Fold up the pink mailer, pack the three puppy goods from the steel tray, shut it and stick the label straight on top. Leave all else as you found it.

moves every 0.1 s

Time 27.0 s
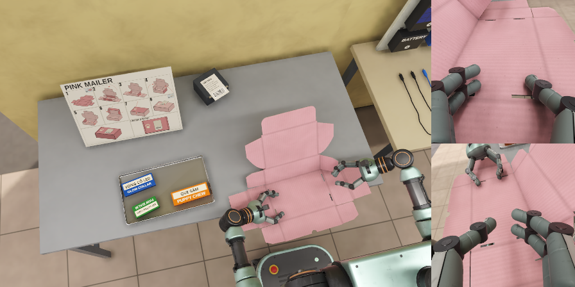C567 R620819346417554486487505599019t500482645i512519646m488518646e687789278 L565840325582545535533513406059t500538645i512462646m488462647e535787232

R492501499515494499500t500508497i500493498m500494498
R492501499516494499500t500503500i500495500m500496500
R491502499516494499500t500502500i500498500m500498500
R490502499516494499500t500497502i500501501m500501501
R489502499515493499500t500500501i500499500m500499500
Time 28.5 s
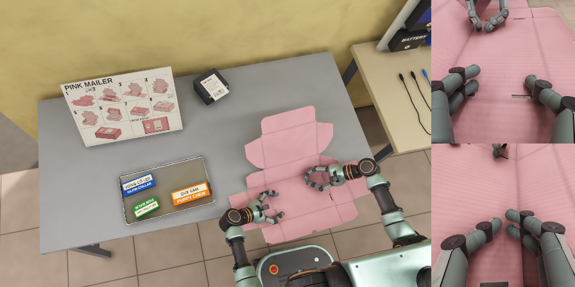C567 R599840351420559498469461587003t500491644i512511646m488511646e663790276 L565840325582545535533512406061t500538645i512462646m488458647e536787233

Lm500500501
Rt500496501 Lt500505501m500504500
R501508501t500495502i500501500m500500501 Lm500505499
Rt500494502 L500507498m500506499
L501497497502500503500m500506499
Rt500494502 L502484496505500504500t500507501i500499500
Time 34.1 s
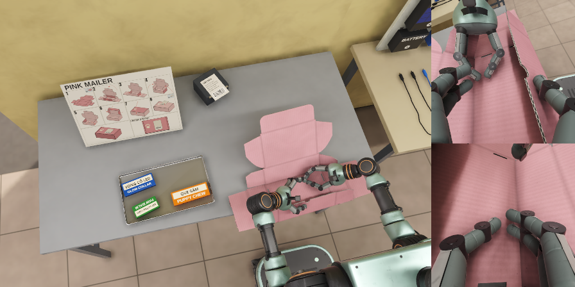C567 R599840351420559498469461587006t500489645i512512646m488512647e663790277 L587826334578556528508536407081t500549646i512450646m488450646e558791240

L501520513511508505500t500497500
L502520508510507506500
L501522506508504506500t500498500
Lt500500501
Lt500503502
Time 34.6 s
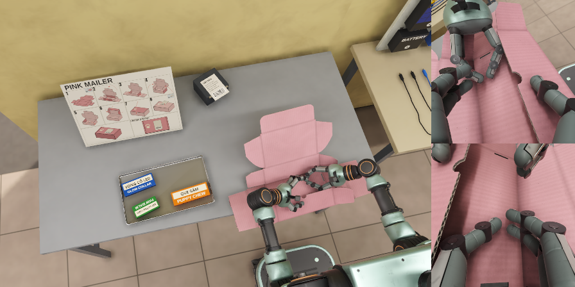C567 R599840351420560499469460586005t500490644i512512646m488512647e663790277 L588829335579557525497544410077t500545644i512450646m488450646e558791245

Lt500505502
Lt500506502
Lt500506502
Lt500507502
Lt500508502
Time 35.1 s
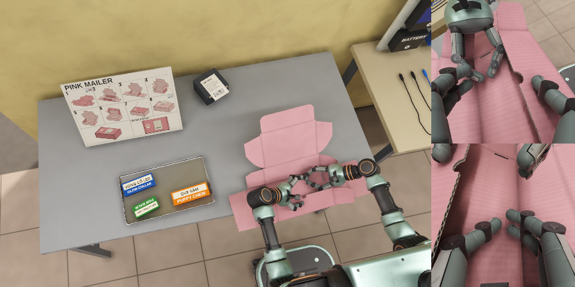C567 R599840351420560499469460587005t500490644i512512646m488512647e663790277 L588829336579557524497543410079t500547645i512450646m488450646e558791246

L498510503503497500500t500508502
L497498498497493498500t500509502
L500491489495491496500
L502485479495491494500
L500488467502494494500
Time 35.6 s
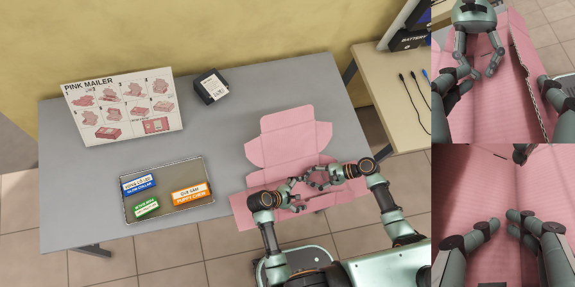C567 R599839351419559498469461587007t500488645i512512646m488512647e663790277 L587825332578556528510533406089t500556647i512450646m488450646e558791239

Rt500486504 L496492461511497495500t500499499
L490496461516499497500t500497499
Rt500487504 L483499467516501499500t500498499i500498500m500498500
L480500475513505504500t500498499
L479500484510508509500t500501499i500497500m500496500
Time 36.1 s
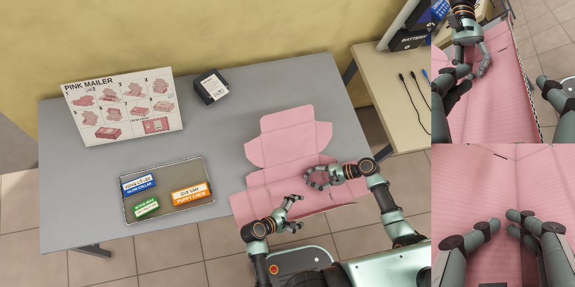C567 R599839351420560498469461587007t500488644i512512646m488512647e663790277 L581823314580546539511553416087t500554646i512449647m488449646e546784214

L480500489508509512500t500502499i500496500m500496500
Rt500487505 L480500490506509513500t500501500i500498500m500498500
L481500490506509513500t500504500i500495500m500495500
L483500491506509513500t500501500i500499500m500499500
L487501492508509512500t500504500i500496500m500496500
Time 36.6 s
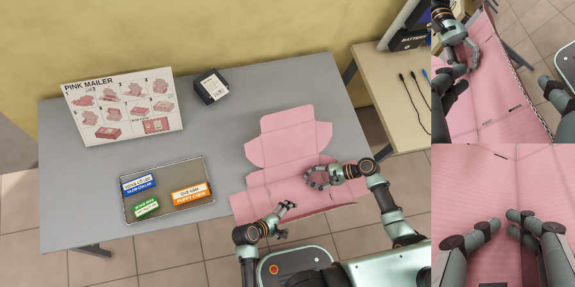C567 R599839351420560498469461587007t500488645i512512646m488512647e663790277 L570822308573559533484563424095t500557645i512444647m488444646e532779211

Rt500487504 L492502492510510510500t500501500i500499500m500499500
Rt500488504 L495502492511511509500t500503500i500497500m500497500
L495503492512512509500t500501500i500499500
L495503492512512509500t500502500i500498500m500498500
Rt500488505 L496503492512511509500
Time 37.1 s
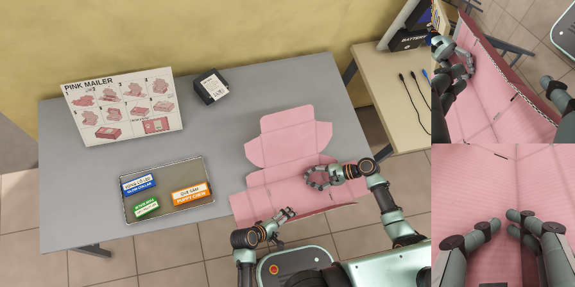C567 R599840351420560498469461587006t500489644i512512646m488512647e663790277 L567824304569565532459572443100t500559645i512442647m488442647e527775207

L497504492512511509500t500502500i500498500m500499500
L497504492512511509500i500498500m500498500
L498504493512512509500
L498504493512512509500t500501500m500498500
L498505492512511508500t500501500
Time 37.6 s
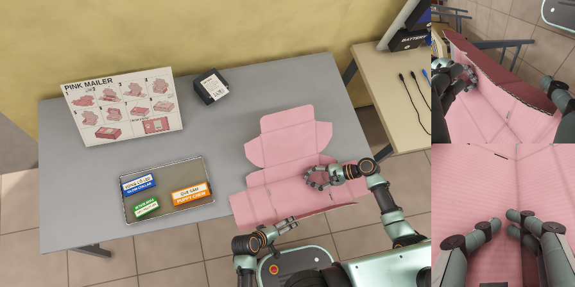C567 R599840351420560498469461587006t500489645i512512646m488512647e664790277 L565826299565568533438573471104t500561645i512440647m488440647e526772202

L499505492511510508500
Rt500487504 L500503495508507506500
L500501499
hold
hold
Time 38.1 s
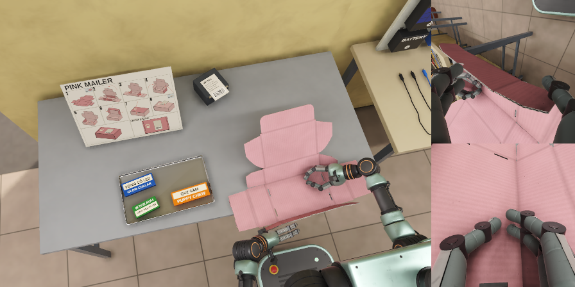C567 R599840351420560498469461587006t500489645i512512646m488512647e663790277 L565827297563570534430570486105t500562645i512440647m488439647e525770199

hold
hold
L500500502
L500501503
L500501503
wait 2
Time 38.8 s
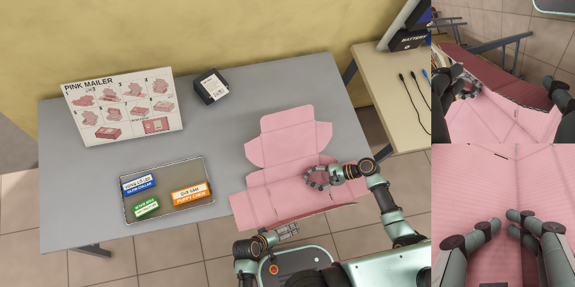C567 R599840351420560498469461587006t500489645i512512646m488512647e663790277 L565827297563570534430570486105t500562645i512440647m488439647e526770200

L499500504
L493501518
L488500534
L493497543500501500500
L504493544
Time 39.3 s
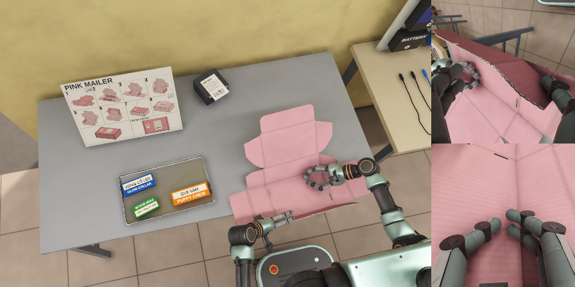C567 R599840351420560498469461587006t500489645i512512646m488512647e664790277 L562827311563570534430570487105t500562645i512440647m488439647e527777210

L519493540
L530495532499500500500
L537498521496502496500
Rt500487505 L537500512493504492500
L524501506494503494500
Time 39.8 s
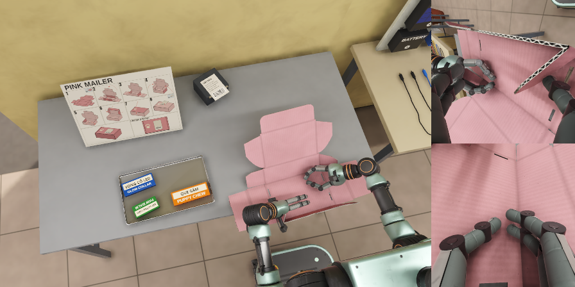C567 R599840351420559498469461587006t500489645i512512646m488512647e663790277 L578825322569567527434574484106t500563645i512440647m488439647e550789228

L509500502
hold
L496499501501500500500
L477496506504498504500t500499501
L456492510507496507500
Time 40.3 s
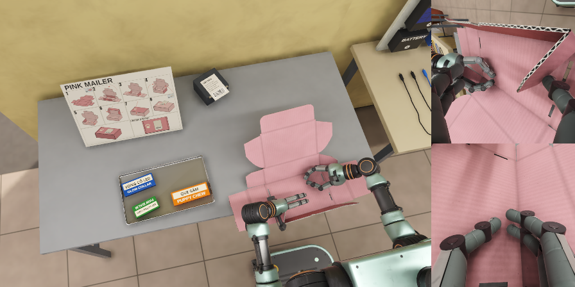C567 R599839351419559498469461587006t500489645i512512646m488512647e663790277 L572824324566569530432572485105t500562646i512440647m488439647e549789229

L445489509505497506500
Rt500487504 L445490507503500502500
L452495510504507502500
L460501514507513503500t500500499
L466504518509517504500
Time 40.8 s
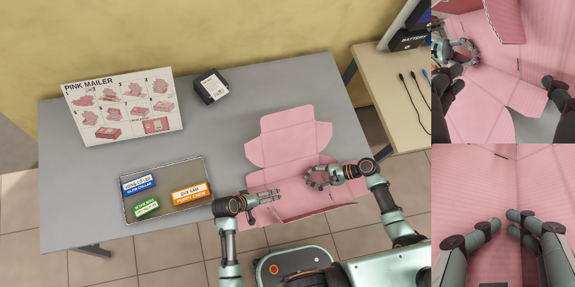C567 R599840351420560498469461587006t500489645i512512646m488512647e664790277 L547821329565569530427568501105t500562646i512440647m488439647e520781232

L472505519509517504500
L480507521510517504500
L487509523510517505500
L492511523510517505500
L497512521509516505500
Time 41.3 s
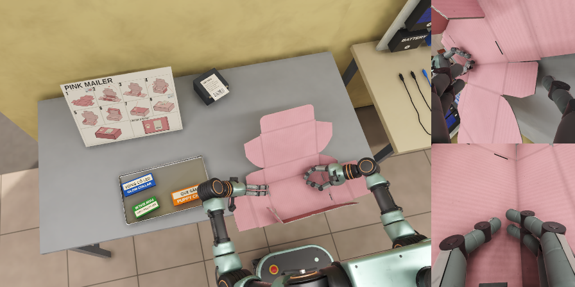C567 R599840351420560498469461587006t500489645i512512646m488512647e664790277 L538826340569570522428560535105t500562645i512440647m488439647e519782249

L514513519507511504500
L531511514504506503500
L532504493
L522495471
L521489462
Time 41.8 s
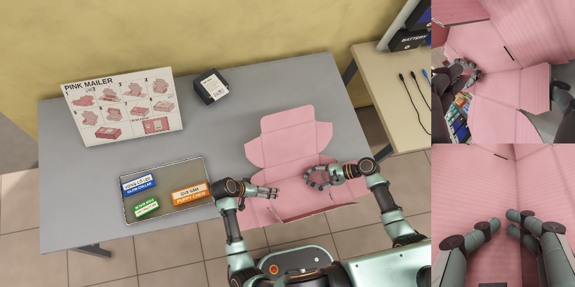C567 R599839351420559498469461587007t500488645i512512646m488512647e663790277 L550828337567571520429555544106t500562645i512440647m488439647e528786250

L525485467t500499501
L533486481
Rt500488505 L540490494500500499500
L542495508501495497500
L540499519502491495500
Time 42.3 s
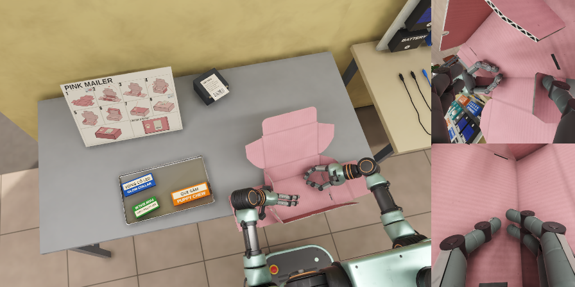C567 R599839351420559498469461587006t500489645i512512646m488512647e663790277 L569823332568569524428556541106t500563646i512440647m488439647e540789240

L533504528502492496500
L525508531501496498500t500498500
L515506523
Rt500487504 Lt500498500
hold
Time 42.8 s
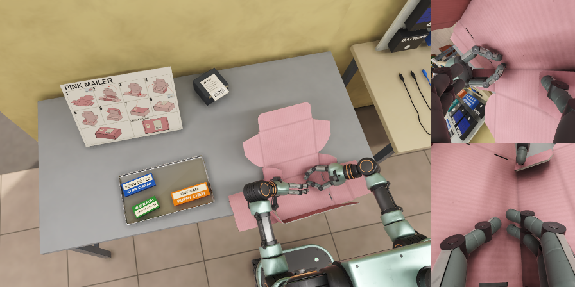C567 R599839351420559498469461587006t500489645i512512646m488512647e663790277 L578825342568567529428558538104t500561646i512440647m488439647e554791248

L499499498500499499500
L496495490495496499500
L492490480490493498500t500501500
L488488475488492498500
L485489474488492497500
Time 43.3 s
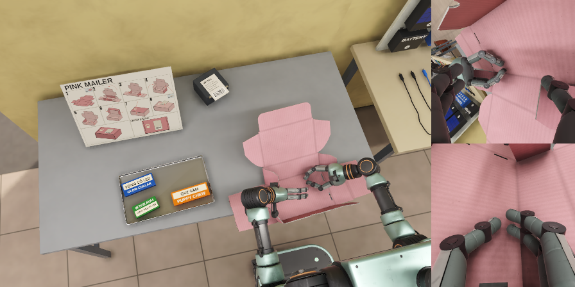C567 R599840351420559498469461587006t500489645i512512646m488512647e663790277 L574821333567569527426563523104t500561646i512440647m488439647e551791242

L478492475492495498500t500501500
L471495474497498499500
L465496473
L465497476
L477498486
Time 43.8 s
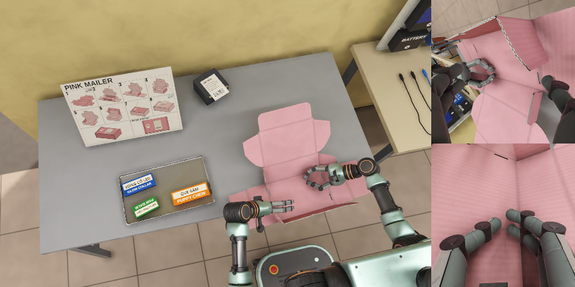C567 R599840351420560498469461587006t500489645i512512646m488512647e664790277 L558818320567569526426565517105t500562646i512440647m488439647e526783227

hold
hold
hold
L490504487498499498500t500499500
L478507473497498495500t500494501i500504501m500504501
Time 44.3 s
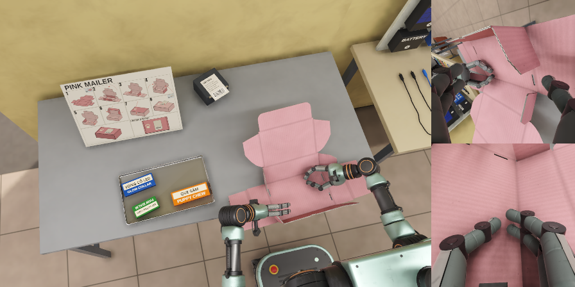C567 R599840351419559498469461587006t500489645i512512646m488512647e663790277 L555819316568568525427567515104t500561646i512440647m488439647e520779224

L473509467497497494500t500497500i500503500m500503500
L476509471497497494500t500496500i500504500m500505500
L480510474497497494500i500503499
Rt500487505 L483511475497497494500i500504500m500504500
L485512476497497494500t500498500i500504500m500504500
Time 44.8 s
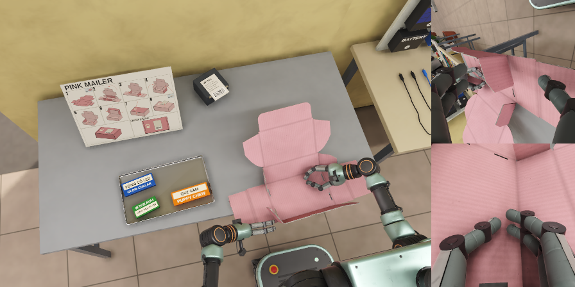C567 R599840351420560498469461587006t500489645i512512646m488512647e664790277 L543824301574562526435575508094t500556646i512446647m488445647e502760212

L485512478497497495500t500494500i500505500m500505500
L486513480497497495500t500497500m500505500
L488514481497497494500t500494500i500504500m500505500
L490515483497497494500t500498500i500505500m500505500
L491515484496497494500t500494500i500505500m500505500
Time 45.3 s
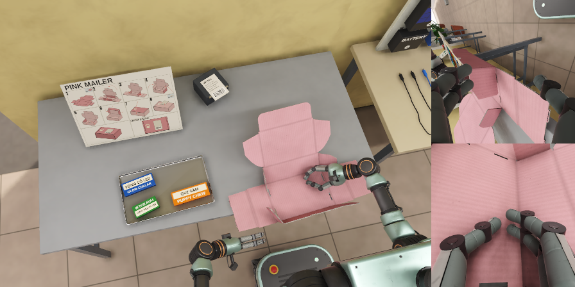C567 R599840351420560498469461587006t500489645i512512646m488512647e664790277 L537831290579555527443582500081t500550646i512452647m488452647e499755209

L492515486496497494500t500493500i500505500m500505500
Rt500486504 L493516488497497494500i500505500m500505500
L496521492498498496500t500499500i500505500m500505500
L502527497498498497500t500500499m500503500
L512535505t500499500
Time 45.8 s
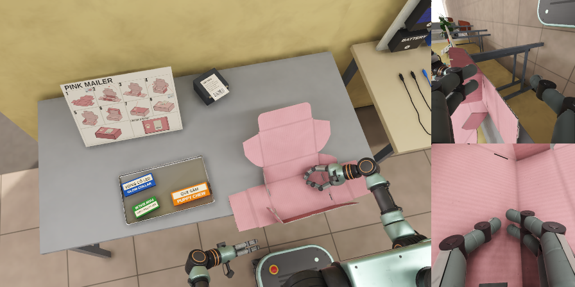C567 R599840351420560498469461587006t500489644i512512646m488512647e664790277 L535842285582549529450586494069t500545646i512458647m488458647e507763209

L520544512t500497500
L525549516t500497500i500503500m500503500
L525547518i500501500m500501500
Rt500487505 L520543525i500499500
L511533533i500499500m500499500
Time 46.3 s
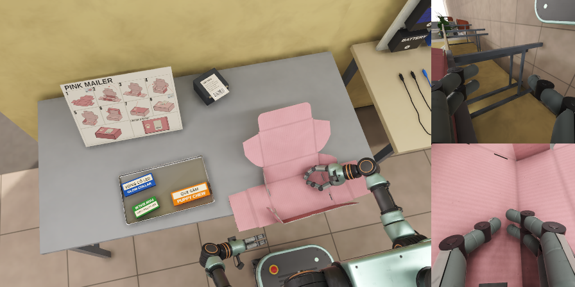C567 R599840351420560498469461587006t500489644i512512646m488512647e663790277 L546866295582549529451587494065t500542645i512460647m488460647e525782225

L501519539
L493505538
L488492525
L487482510
L487473500
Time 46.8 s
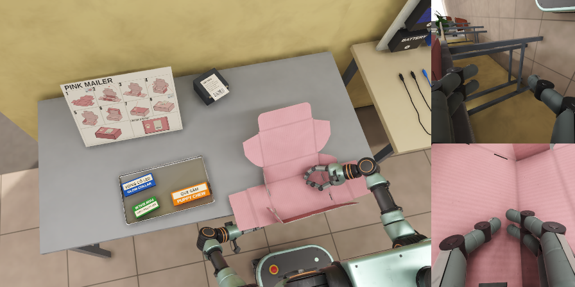C567 R599839351420559498469461587006t500489645i512512646m488512647e664790277 L542864308582550529450586494066t500542645i512459647m488459647e526785239

L490468498499500501500
L493465499499500503500
L497463500499499504500t500501500i500498500m500498500
L501459501499499505500m500497500
L504457502498500505500t500503500i500497500m500496500
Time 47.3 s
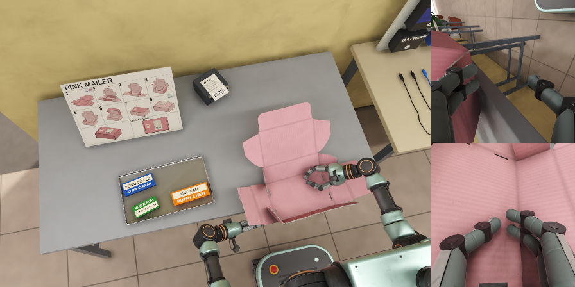C567 R599840351420560498469461587006t500489645i512512646m488512647e664790277 L540845307578556528443582491067t500543645i512458647m488459647e518778225

L504454504498500507500t500502500i500498500m500495500
L504455506498499508500
L507457512498499509500m500495499
L509461520497499509500i500501500
L513466526497499508500m500497499
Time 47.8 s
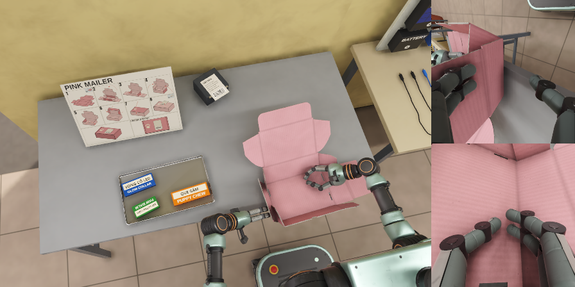C567 R599840351420560498469461587006t500489645i512512646m488512647e664790277 L543823313567569526431571487071t500544645i512457647m488456646e507769219

L517472529497499508500i500501500m500499500
L523478530498499508500t500495500i500503500m500503501
L523484528498499507500t500490499i500506499m500508500
L501495513499500502500t500486498i500510499m500511499
L474507496501501497500t500491499m500508499
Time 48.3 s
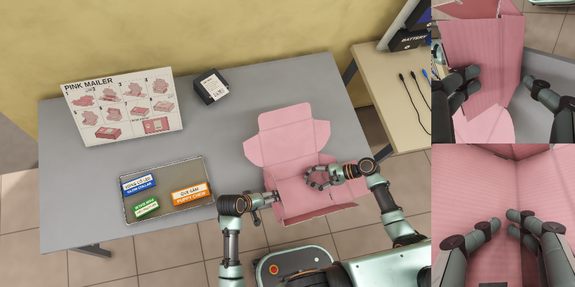C567 R599839351419559498469461587006t500488645i512512646m488512647e663790277 L548815324560576525425564484051t500533644i512465646m488465646e518780231

Rt500487505 L460516487501501495500t500505501i500498501m500498501
L461519487501500495500t500506501i500497501m500496501
L466524488501500497500m500496501
L471528490501500499500t500500501i500501500m500500501
L472532490t500499500i500501500m500501500
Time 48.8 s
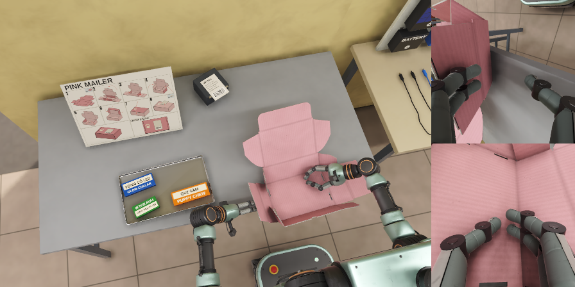C567 R599839351420560498469461587006t500489645i512512646m488512647e664790277 L530827317565572526429569486057t500538646i512464647m488463647e505770226

L473533490500500500500m500502500
L483521494
L494508498
hold
hold
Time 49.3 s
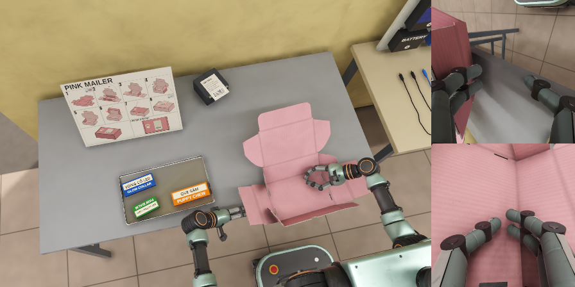C567 R599839351420560498469461587006t500489645i512512646m488512647e664790277 L524835315565571526429569486055t500537645i512464647m488464647e505770226

R502502498t500483504i500502500m500502500
R503494497t500482503i500503500m500503499
R504489495t500480502i500505500m500505499
R505487493t500486501i500503500m500503500
R506485493t500493499i500506500m500505500
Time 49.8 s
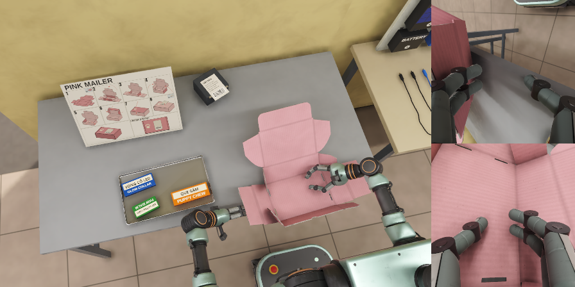C567 R600835350420561498469462587030t500469648i512516646m488516646e664790274 L523835315565572525429569486055t500537645i512464647m488464647e505770226

R507485494t500503498i500507500m500507500
R513480495t500506498m500506500
R520474495t500504498i500506500m500507500
R528470496500499500500t500502499
R532469498502497500500
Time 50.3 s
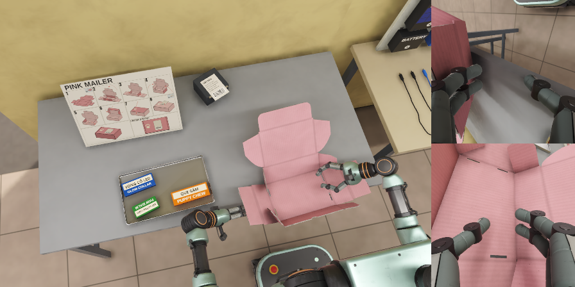C567 R610823348421561498468462587034t500474645i512524646m488525646e671791271 L523835315565572525429569486055t500537645i512464647m488464647e505770226

R526478503505492500500
R516491507509486500500i500501500
R510497510511484500500
R508498510511483500500
R508497510511483500500
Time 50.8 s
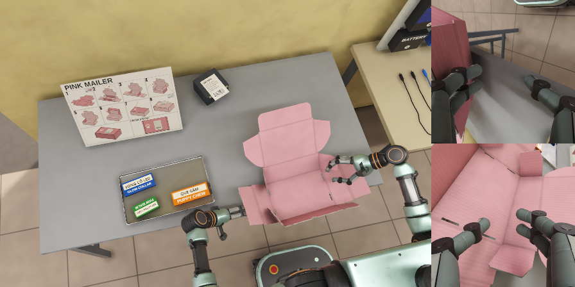C567 R617818352423563488448449568035t500474645i512525646m488525646e680790280 L523835315565572525429569486055t500537645i512464647m488464647e505770226

R508497510511484499500
R508497511512484499500
R508498511511484499500
R507498512511483499500
R506498512511484499500
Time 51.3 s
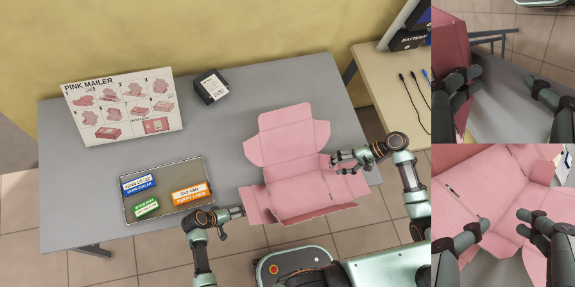C567 R621818358429567479431438538035t500474645i512525646m488525646e679788291 L524835315565572525429569486055t500537645i512464647m488464647e505770226

R505497512512484500500
R505497511511484500500
R505498511511483499500
R505498511511484499500
R505498511512484499500
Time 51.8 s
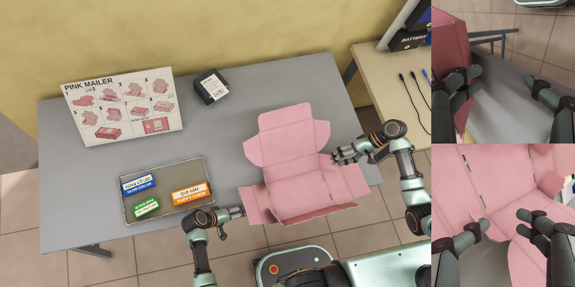C567 R623817364436573473424435503035t500474645i512525646m488525646e676784301 L523835315565572525429569486055t500537645i512464647m488464647e505770226

R504498510512484499500
R504498509511484499500
R503498509511484499500
R503497509512483499500
R503498507511485500500
